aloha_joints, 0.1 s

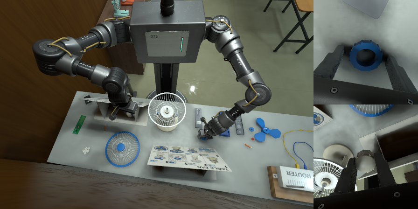R joints 117 29 -114 122 -69 15 -164, 452 -201 331, 0 0 -100, -27 -96 0, 31. L joints 78 29 -123 87 -50 -9 -23, 492 272 15, 0 0 -100, -17 99 0, 73. Torso joints 816. Base. Camera 762 -4 1095, -43 -6 -90, -3 100 -5
[1.358, 0.514, -2.154, 1.521, -0.878, -0.153, -0.395, 0.66, 2.044, 0.505, -1.991, 2.122, -1.201, 0.260, -2.859, 0.28, 0.816, 0.000, 0.000, 0.000]

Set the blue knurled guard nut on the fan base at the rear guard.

[1.357, 0.514, -2.154, 1.520, -0.878, -0.152, -0.396, 0.30, 2.045, 0.505, -1.991, 2.122, -1.201, 0.261, -2.859, 0.00, 0.816, 0.000, 0.000, 0.000]
